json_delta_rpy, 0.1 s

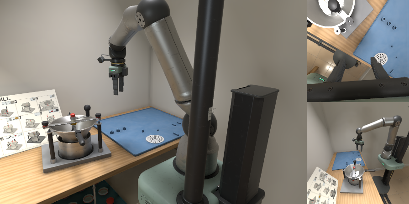R 489 43 323, 0 0 -100, 61 -79 0, 60. Base. Camera -352 550 567, 72 -63 -29, -65 -76 2

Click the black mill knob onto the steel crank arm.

{"done": true}
